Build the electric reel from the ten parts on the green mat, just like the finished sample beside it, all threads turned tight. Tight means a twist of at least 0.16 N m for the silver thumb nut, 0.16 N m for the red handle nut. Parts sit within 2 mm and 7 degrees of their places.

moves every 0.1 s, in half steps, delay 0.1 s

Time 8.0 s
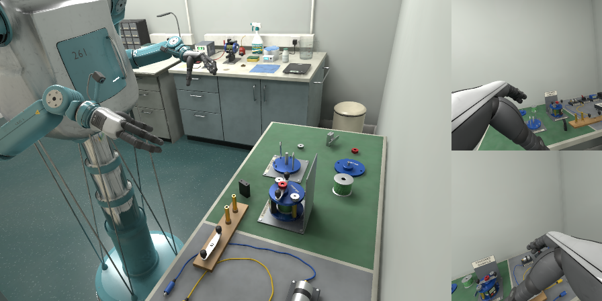C533 R446585406577558526540488409096t515488623i521606624m504606625e332587403 L465593530509567427414542528096t515512623i521394624m504394625e370580575

hold
R500498500 L500498500
Re506512497 Le502508504
Re511522493 Le501516508
R500502500e513526493 L500502500e503520508
Re509520495 Le501516506
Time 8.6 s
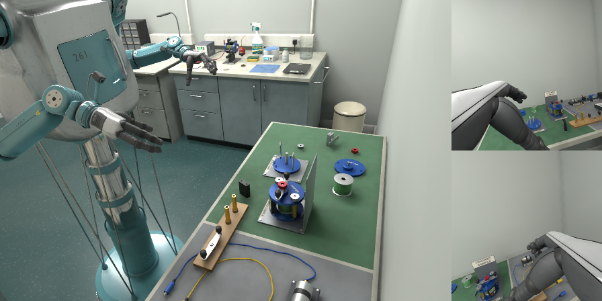C533 R446585406577558526539488409096t515488623i521606624m504606625e333589402 L465593530509567427414542528096t515512623i521394624m504394625e370582576

hold
hold
hold
hold
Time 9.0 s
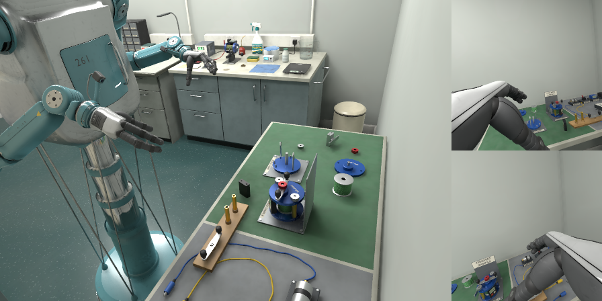C533 R446584406577558526540488409096t515488623i521606624m504606625e335592401 L465593530509567427414542528096t515512623i521394624m504394625e371584577

R501504494497492506500
R501508488495482511500
R504512482492474515500
R504514480492470517500
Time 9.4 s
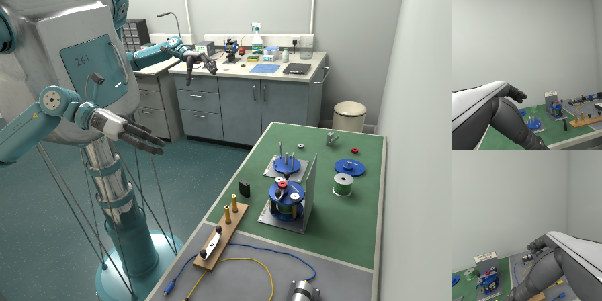C533 R446586405572563531548488413096t515488623i521606624m504606625e335589396 L465593530509567427414542528096t515512623i521394624m504394625e371584577

R504514480490470519500
R504514480488470519500
R504514480486470517500
R504514480486470517500
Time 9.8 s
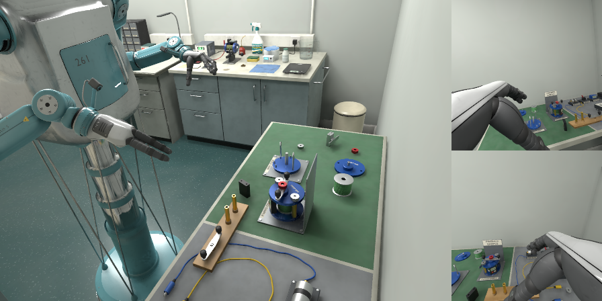C533 R447589401554574539567489427096t515488623i521606624m504606625e337579379 L465593530509567427414542528096t515512623i521394624m504394625e371584577

R504514480486470517500
R504514482484470514500
R504514482485470512500
R504514482485470512500
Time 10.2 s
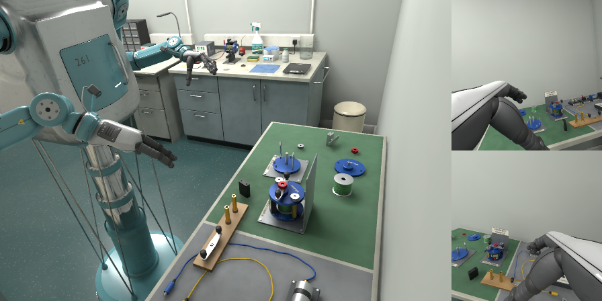C533 R447593397537584540583490445096t515488623i521606624m504606625e340568368 L465593530509567427414542528096t515512623i521394624m504394625e371584577

R504514482483470512500
R504516484481470512500
R504516484481470510500
R504514484481470508500
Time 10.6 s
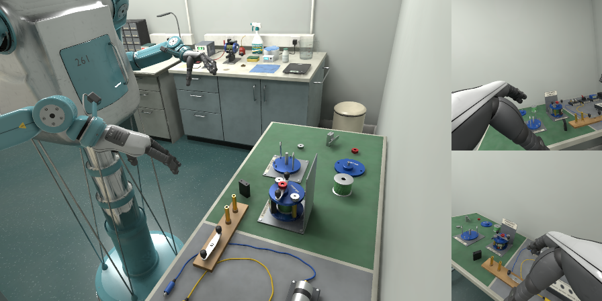C533 R447597393520591535594492466096t515488623i521606624m504606625e344561362 L465593530509567427414542528096t515512623i521394624m504394625e371584577

R502514484481470506500
R502516484479470506500
R502516484479470506500
R504516486479470504500
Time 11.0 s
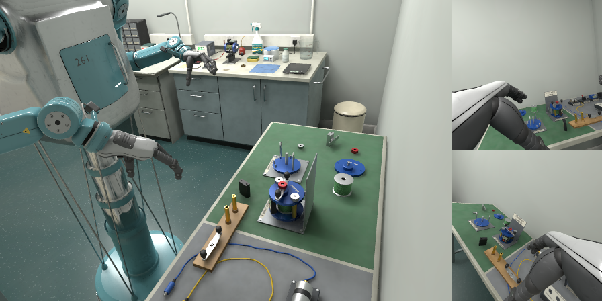C533 R447600389509597524599493488096t515488623i521606624m504606625e348558360 L465593530509567427414542528096t515512623i521394624m504394625e371584577

R504516486477468503500
R502516486478468502500
R500516486478470500500
R500516486480470498500
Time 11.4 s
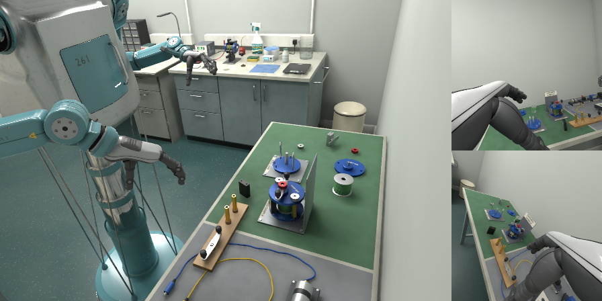C533 R447604386503599510599495512096t515488623i521606624m504606625e352557360 L465593530509567427414542528096t515512623i521394624m504394625e371584577

R500516484480470498500
R500518484478470498500
R500516486478470496500
R500516486479470494500
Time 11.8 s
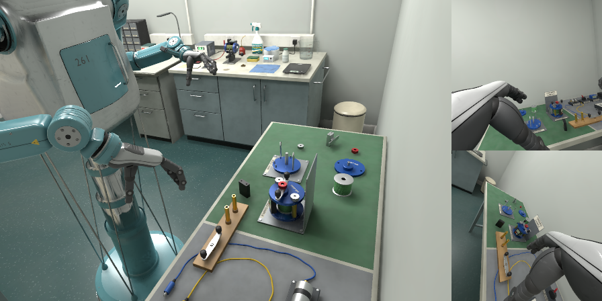C533 R448607382505600496594497535096t515488623i521606624m504606625e353556359 L465593530509567427414542528096t515512623i521394624m504394625e371584577

R500516484479470492500
R500518486481470492500
R498518486481470492500
R498518484481472490500
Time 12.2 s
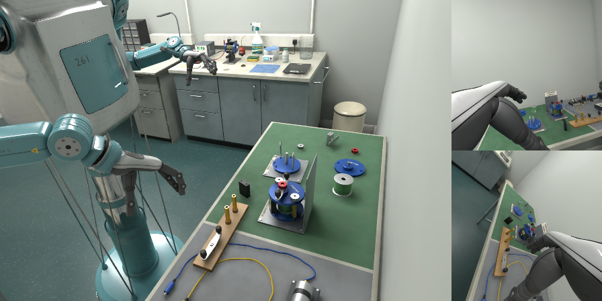C533 R448611378513598483584499555096t515488623i521606624m504606625e353556359 L465593530509567427414542528096t515512623i521394624m504394625e371584577

R497514488485476490500
R497512490489480493500
R499508494494488495500
R500504496496494498500
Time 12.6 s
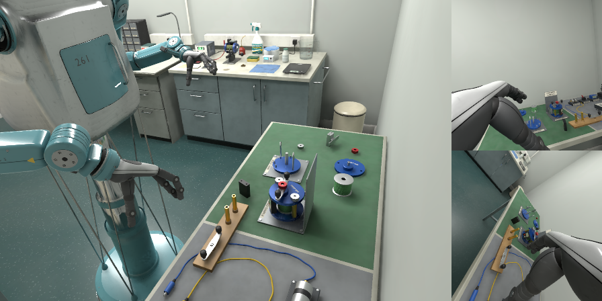C533 R448613375523594476573500568096t515488623i521606624m504606625e351555359 L465593530509567427414542528096t515512623i521394624m504394625e371584577

hold
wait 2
Rm500499500
Ri498500500m500485500
Ri496500500m500453485
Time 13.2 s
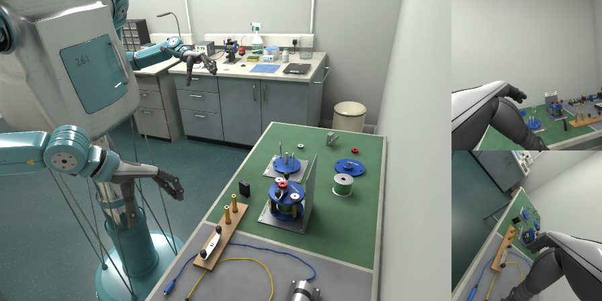C533 R448614375524594475572500569096t515488623i521606624m504605625e351555359 L465593530509567427414542528096t515512623i521394624m504394625e371584577

Ri495500500m501445465
Rm502459453
Ri498500500m502483465
hold
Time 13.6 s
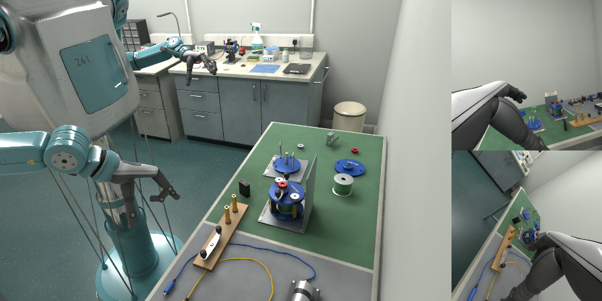C533 R448614375524594475572500569072t515488623i516604624m505546584e351555359 L465593530509567427414542528096t515512623i521394624m504394625e371584577

hold
Rm500500498
R504502502502506502500t500505501i500495501m500500499 L506502499504504500500
R511506509506516505500t500511501i500489501 L517506494512510499500
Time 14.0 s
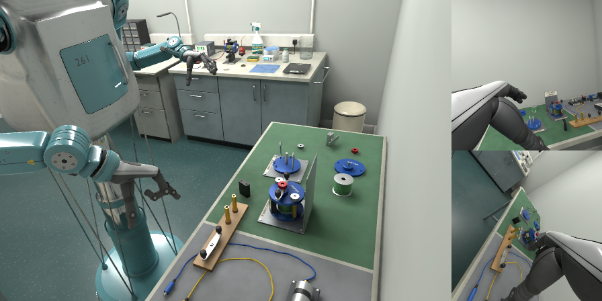C533 R448614375523594475572500569072t515488623i516605624m506544575e351555359 L465593530509568427414542528096t515512623i521394624m504394625e371584577

R519510514509524507500t500512501i500488501 L528508487520518498500
R524512519511532507500t500513500i500487500 L534510484527522497500
R526514519511536507500t500505500i500494500 L536512484529522495500
R526514519511536507500t500506500i500495500 L536512484529524493500
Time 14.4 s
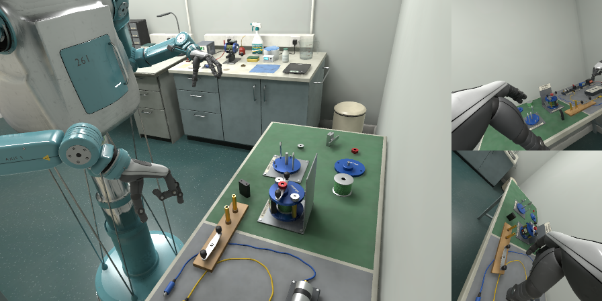C533 R452616379514597478584500554048t515503624i516589625m506544574e355559361 L471595528501578438420538546096t515512623i521394624m504394625e382583583

R526514519513536506500t500505500i500495500 L536512482529524491500
R526512519513536506500t500512500i500488500m500500497 L536512482527524489500
R524514519513536506500t500502500i500498500m500499500 L534514482527524489500
R524514519514536504500t500498500i500504500m500500501 L534514482527524489500
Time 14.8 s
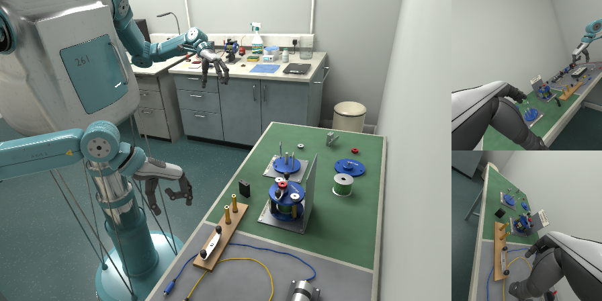C533 R457619383504599485596500529036t515511624i516580625m506544573e361566366 L478598525497590456432531567096t515512623i521394624m504394625e399580589

R524516521516536502500 L534514482526524487500
R524514519516536502500 L532514482524524485500
R524514519514536500500 L532514484524524483500
R524514519514536500500 L532514484524522483500
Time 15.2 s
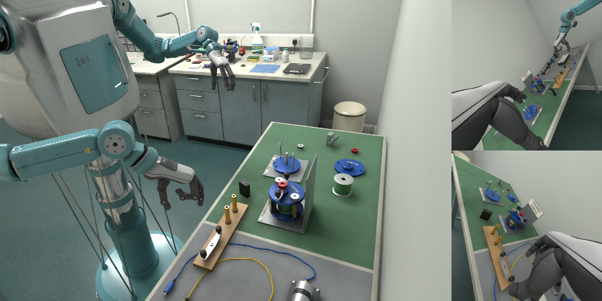C533 R462622387500600496600500503042t515508624i516586625m506544574e366572371 L486602522500597474448522583096t515512623i521394624m504394625e413577589

R522516519514536498500 L532516484522522482500
R522516519514536498500 L530518483520524480500
R522516519514536498500 L530518483521524478500
R522514519513536495500 L530518483521524478500
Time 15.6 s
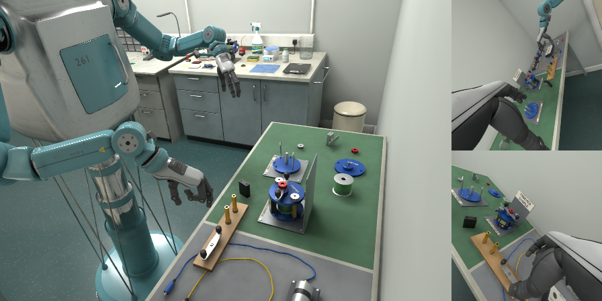C533 R466626392501600507597501476042t515508624i516586625m506544575e370578378 L493606519510599490466513593096t515512623i521394624m504394625e424575587

R520518518513534493500e513522532 L528520483519524478500
R520518518513534493500 L526524485517524478500
R520518516513536493500 L521524488515522478500
R520518518513536491500 L517524492512520479500
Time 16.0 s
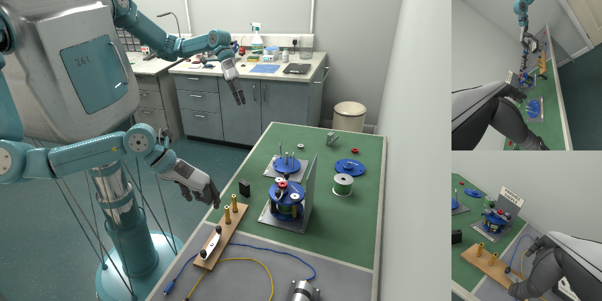C533 R471629396508598516588500452042t515508624i516586625m506544575e373583386 L499610516525597500485504599096t515512623i521394624m504394625e430575583

R518522518511536491500 L511520495508514485500
R516522518511536491500 L504508496503506492500
R514522516509532491500
R511520511507528491500 L498500500
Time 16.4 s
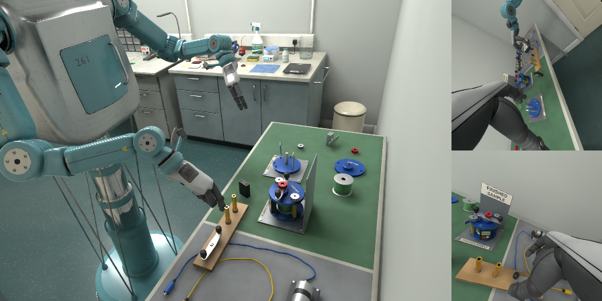C533 R475633400519596521572501431042t515508624i516586625m506544575e375588396 L502613515534594502493500600096t515512623i521394624m504394625e431575581

R505516507505520494500
R502510502502510496500
R500504500500504498500
hold
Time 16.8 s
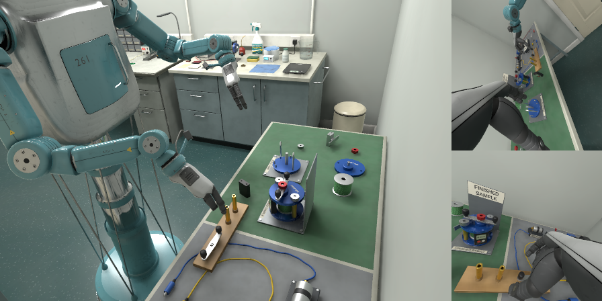C533 R477636401526594521563500422042t515508624i516586625m506544575e376590402 L501613515534594502493500600096t515512623i521394624m504394625e431575582

hold
hold
R509506507t500506500i500494500
R519516514t500511500i500488500
R528528523t500512500i500488500
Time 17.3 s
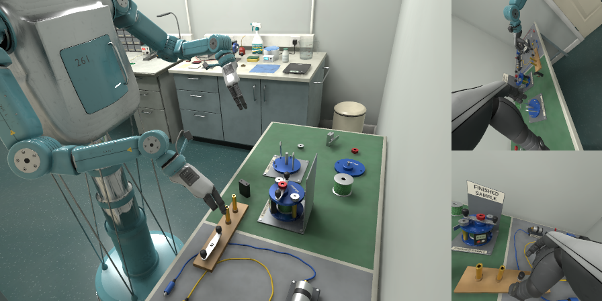C533 R477637402526594521563500422041t515509624i516585625m506544575e376591403 L501613515534594502493500600096t515512623i521394624m504394625e431575582

R531540526t500510500i500488500
R524542521t500509500i500488500
R515538512t500509500i500488500
R507528507t500510500i500488500
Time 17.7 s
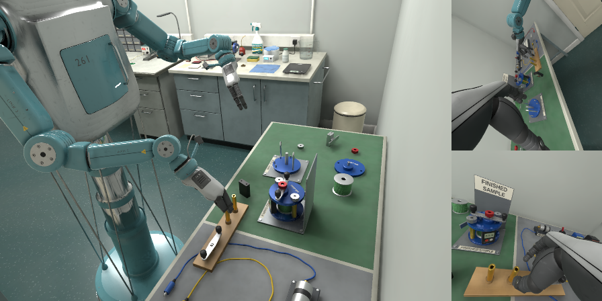C533 R483644406526594521563500422019t515522625i516569625m506544575e382590408 L501613515534594502493500600096t515512623i521394624m504394625e431575582

R504518502t500511500i500495500
R502510502t500507500i500497500
R500506500t500503499i501494499m500500499
Rt501506497i502489497m500500497
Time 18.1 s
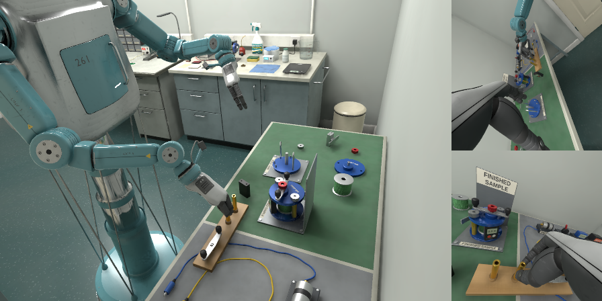C533 R484649407526594521563500422003t515533625i516560626m506544575e384590410 L501613515534594502493500600096t515512623i521394624m504394625e431575582

Rt501507497
Rm500500497
Rt501509498m500500497
Rm500500497
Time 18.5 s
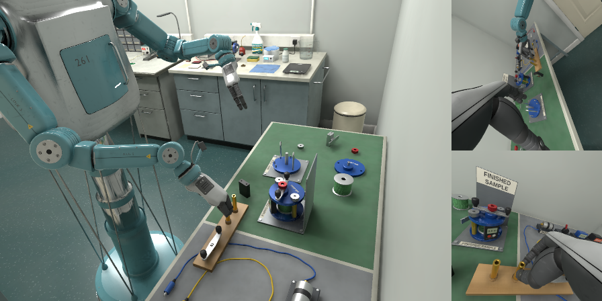C533 R484649407526594521563500422002t515533624i517556625m506544571e384590410 L501613515534594502493500600096t515512623i521394624m504394625e431575582

Rm500500497
Ri501491497m500500497
Rt501509497m500500497
R500498500m500500497
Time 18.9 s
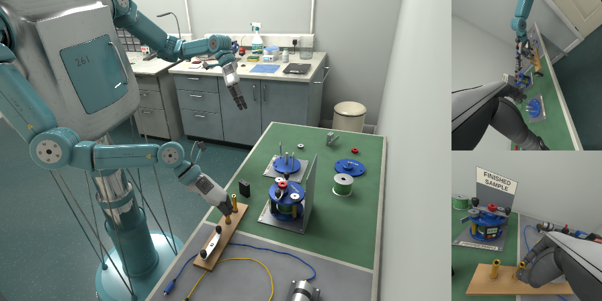C533 R484649407526594521563500422001t515534624i516556625m506544568e384590410 L501613515534594502493500600096t515512623i521394624m504394625e431575582

R500484500t501510497m500500497
R500468500i502490497m500500497
R498462500500492500500m500501498e493496477
R498462498500484500500
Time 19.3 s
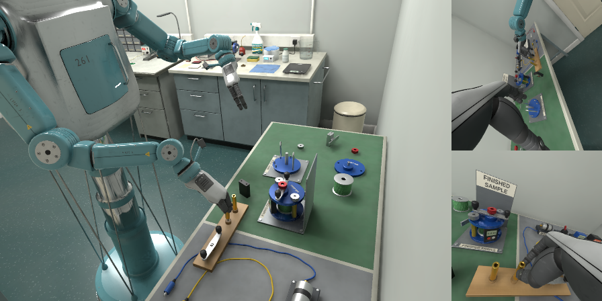C533 R484646407526594521563500422001t515534624i516556625m507544564e384590409 L501613515534594502493500600096t515512623i521394624m504394625e431575582

R493462489500474500500t501510497
R488460485500466500500t501511497i501489496
R482460482500464500500
R478464479500464500500
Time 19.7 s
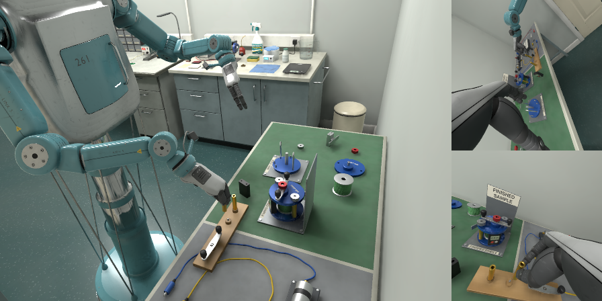C533 R483637405522594525576500435001t515534624i517556626m506545563e380588400 L501613515534594502493500600096t515512623i521394624m504394625e431575582

R476468477500462500500
R475468475502462500500
R475470473502464500500
R473472473502464500500
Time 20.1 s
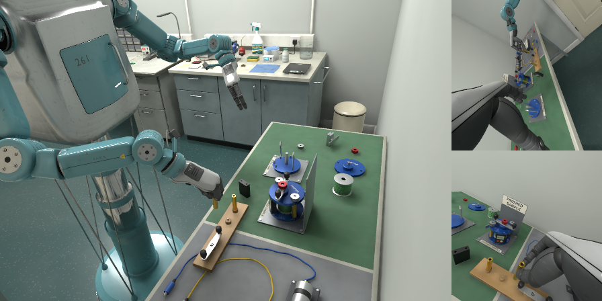C533 R477630401514594530590500457001t515534624i516556626m507545563e376583387 L501613515534594502493500600096t515512623i521394624m504394625e431575582

R473474473500462500500
R473474475500462500500
R471474473500464500500
R471476473502464502500
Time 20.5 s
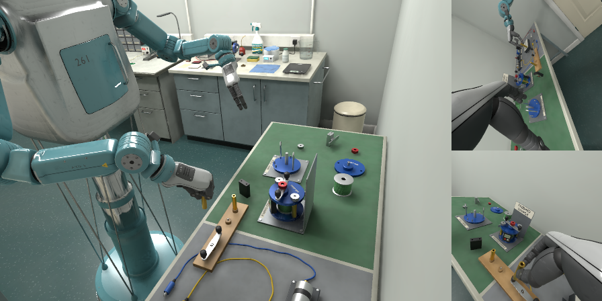C533 R471624395506594532599499483001t515534624i516556626m507545563e372576377 L501613515534594502493500600096t515512623i521394624m504394625e431575582

R471478473502462502500
R471478473500462500500
R471476473500464500500
R469478474500464500500
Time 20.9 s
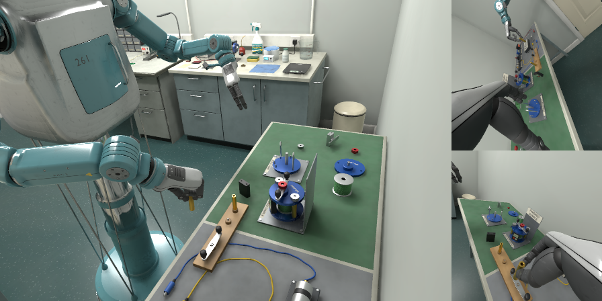C533 R465619389497594533599500510001t515534624i516556626m507545563e371570371 L501613515534594502493500600096t515512623i521394624m504394625e431575582

R469478472500462500500
R469480472500462500500
R471482473500462502500
R469484472500464502500
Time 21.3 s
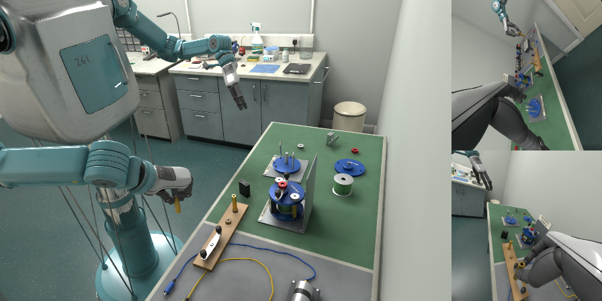C533 R458615383489595531593499537001t515534624i516556626m507545563e371566368 L501613515534594502493500600096t515512623i521394624m504394625e431575582

R469484470500464500500
R469490470500464500500
R474500477500468500500
R481510486500474500500
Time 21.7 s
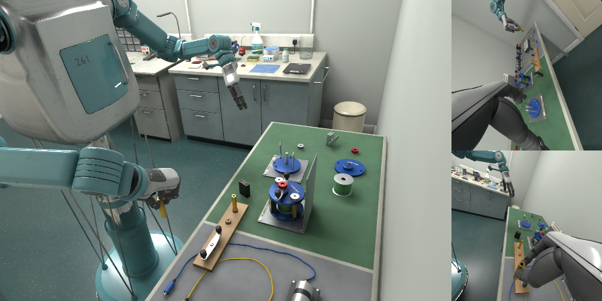C533 R451612377481594526580500560001t515534624i516556626m507545563e375562366 L501613515534594502493500600096t515512623i521394624m504394625e431575582

R491510493500484502500
hold
hold
hold
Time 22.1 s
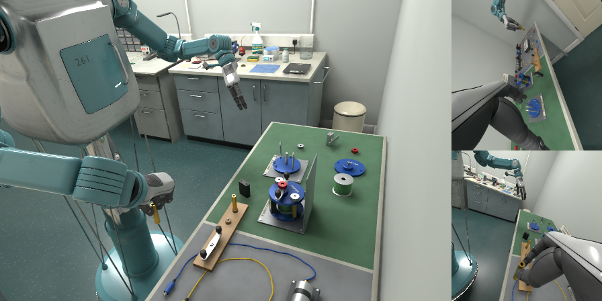C533 R448613375477594524572500570001t515534624i516556626m507545563e378561367 L501613515534594502493500600096t515512623i521394624m504394625e431575582

hold
B501504498
B504512495
B507521491
B509529487
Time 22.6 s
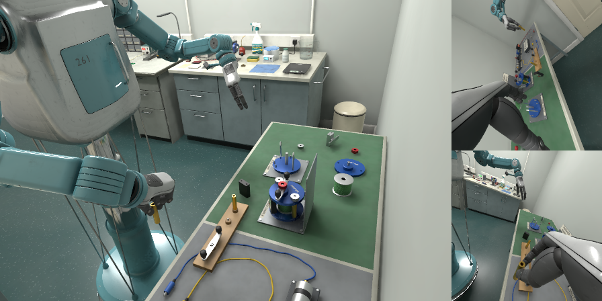C533 R448613376477594524572500569001t515534624i516556626m507545563e379561369 L502613515534594502494500600096t515512623i521394624m504394625e433575583

B512537483
B514544481
B516549478
R502500502 B518554476
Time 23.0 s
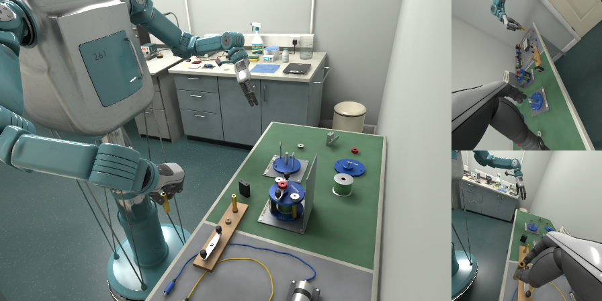C533 R454613385478594525576500565001t515534624i516556626m507545563e383561381 L514613522534594501498500600096t515512623i521394624m504394625e448575592

B520559474
B521562472
B522563471
B522564471
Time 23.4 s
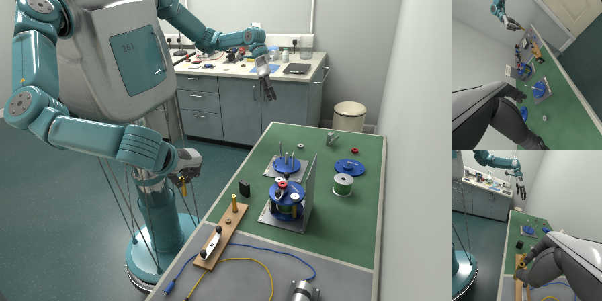C533 R463613399481594527581500559001t515534624i516556626m507545563e392561401 L535613531534594498506500600096t515512623i521394624m504394625e474575606

B522565471
Rt502510497 B521563471
B520561473
B519557475
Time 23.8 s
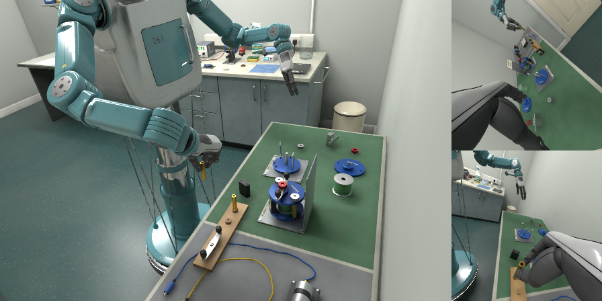C533 R475613414483594528586500552001t516534624i516556626m507545563e404561422 L558613538534594495515500599096t515512623i521394624m504394625e504575619

B518553476
B516547478
B514541481
B511534485
